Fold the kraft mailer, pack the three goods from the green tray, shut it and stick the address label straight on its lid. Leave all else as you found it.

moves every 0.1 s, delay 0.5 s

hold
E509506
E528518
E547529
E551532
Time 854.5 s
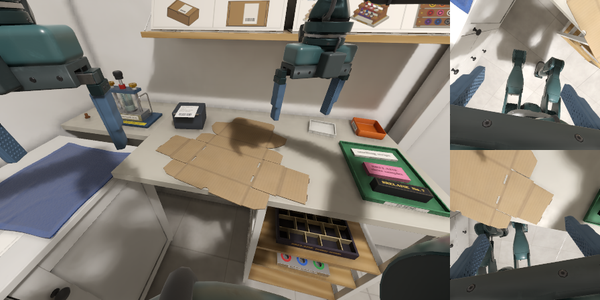C538 R541542331500600499597500522110e600494286 L450534290500600501598500522110e390492247 E487538

E536522
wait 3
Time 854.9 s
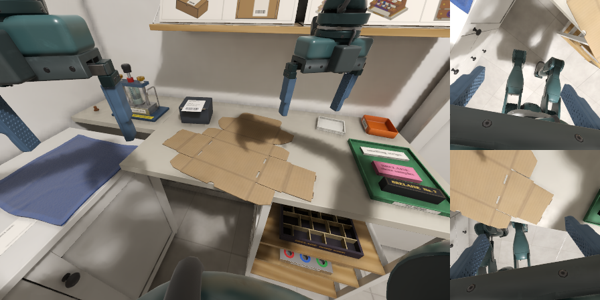C541 R547541328500600499599500516110e604493280 L454533293500600501599500516110e392491255 E491540

hold
hold
hold
hold
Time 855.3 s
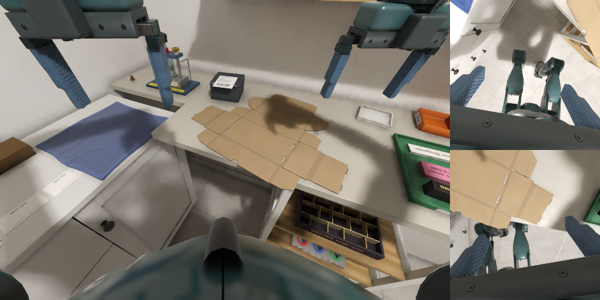C546 R562539321500600499600500501110e611491264 L465531301500600501600500501110e397489272 E500546

R500497500e500497500 L500497500e500497500
R500491500e500491500 L500491500e500491500
R500485500e500485500 L500485500e500485500
R500481500e500481500 L500481500e500481500
R500476500e499478500 L500476500e501479500
R500474500e499478499 L500474500e501478499
R500477500e499479500 L500477500e501479500
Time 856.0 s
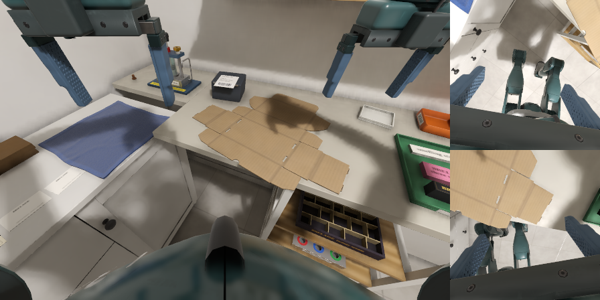C546 R562539321500600499600500501110e611491264 L465531301500600501600500500110e397489272 E500546

R500479500e500479500 L500480500e500480500
R500480500e500480500 L500480500e500480500
R500481500e500481500 L500481500e500481500
R500483500e500481500 L500482500e500481500
